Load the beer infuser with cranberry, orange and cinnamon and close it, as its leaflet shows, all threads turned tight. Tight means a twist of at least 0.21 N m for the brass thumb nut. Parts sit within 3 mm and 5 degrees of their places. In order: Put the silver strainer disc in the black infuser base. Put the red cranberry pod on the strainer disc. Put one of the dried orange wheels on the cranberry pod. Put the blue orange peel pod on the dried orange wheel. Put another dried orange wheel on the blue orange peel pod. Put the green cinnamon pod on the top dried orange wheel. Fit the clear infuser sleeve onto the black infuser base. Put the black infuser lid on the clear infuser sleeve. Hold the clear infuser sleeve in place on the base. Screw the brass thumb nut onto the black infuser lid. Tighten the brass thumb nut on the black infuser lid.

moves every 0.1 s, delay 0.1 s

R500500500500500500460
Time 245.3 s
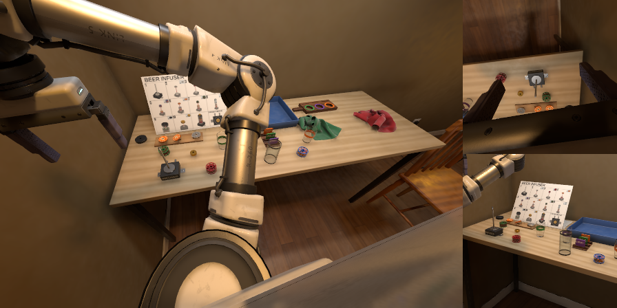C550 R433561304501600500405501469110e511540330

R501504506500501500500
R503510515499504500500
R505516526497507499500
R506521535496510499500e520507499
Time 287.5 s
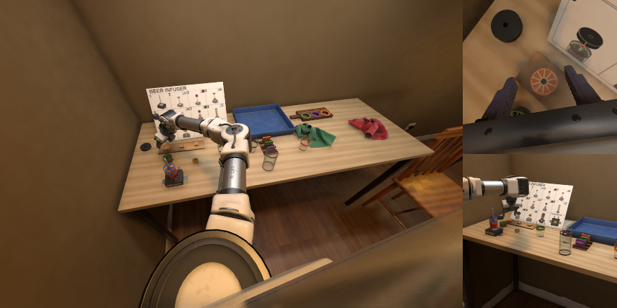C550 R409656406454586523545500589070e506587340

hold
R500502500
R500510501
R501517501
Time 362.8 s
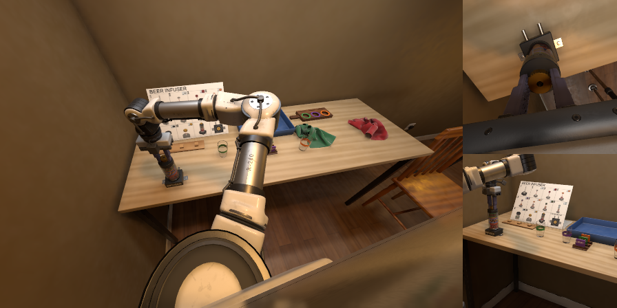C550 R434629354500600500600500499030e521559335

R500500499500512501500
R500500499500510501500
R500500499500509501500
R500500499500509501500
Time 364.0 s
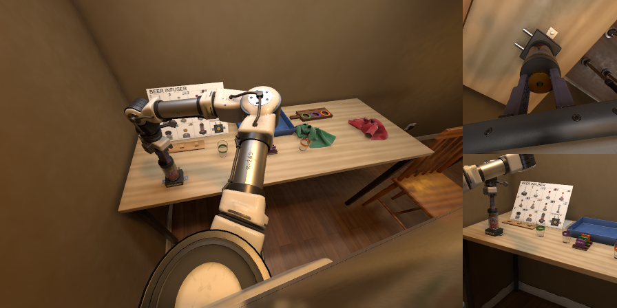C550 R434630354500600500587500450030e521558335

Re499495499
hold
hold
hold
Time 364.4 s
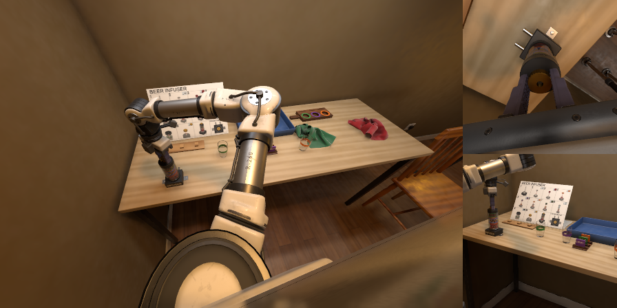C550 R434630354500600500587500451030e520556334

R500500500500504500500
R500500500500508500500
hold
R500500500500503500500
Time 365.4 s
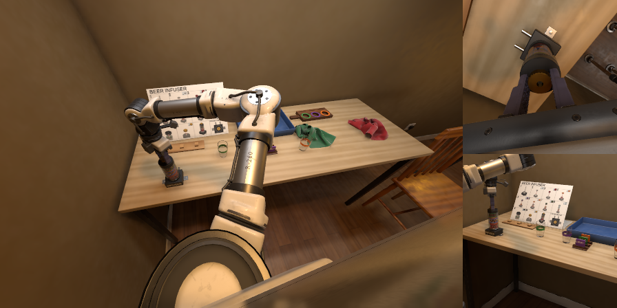C550 R434630354501600500583500445030e520556334

hold
hold
R500498500
R500487500
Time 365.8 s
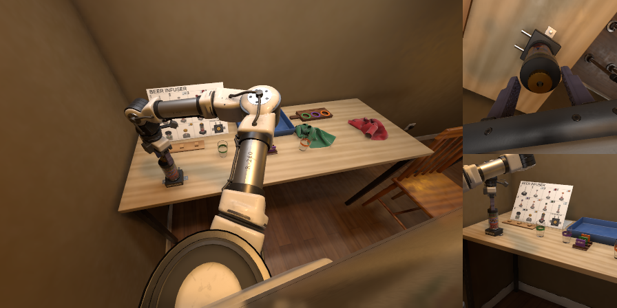C550 R434629354501600500583500444060e520556334

R500475500
R500467500
R500465500
R500471500e502496498
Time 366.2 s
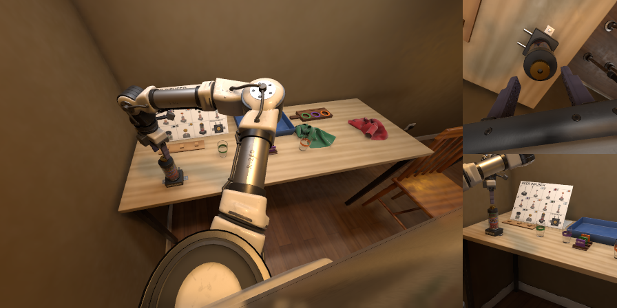C550 R434618354500600500583500444060e520551333

R500480499e503508502
R500490500e502508502
hold
R500500500
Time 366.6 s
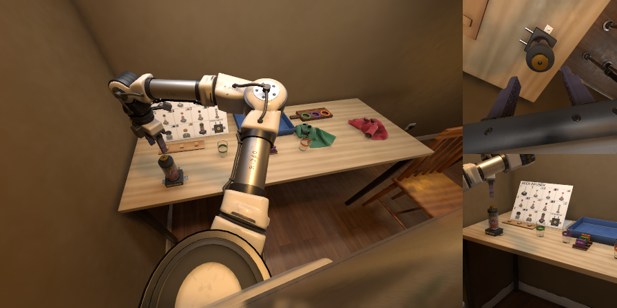C550 R434610354500600500583500444060e521551333

hold
hold
hold
hold
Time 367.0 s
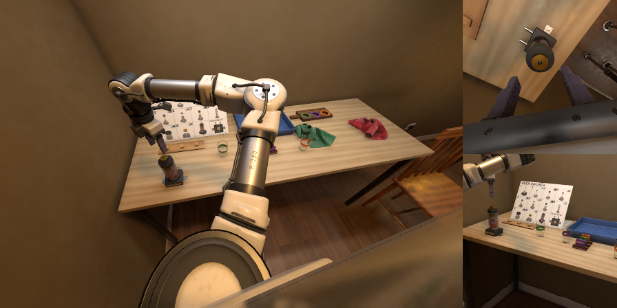C550 R434611354501600500583500444060e521551333

hold
hold
hold
hold
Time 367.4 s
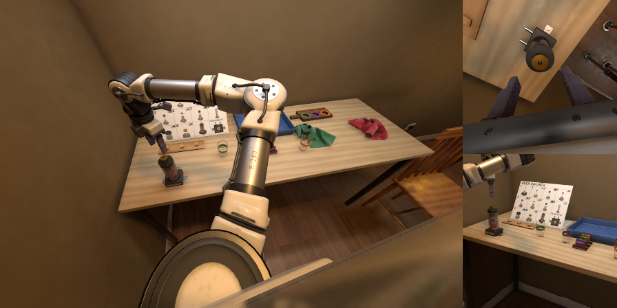C550 R434611354501600500583500444060e521551333

done
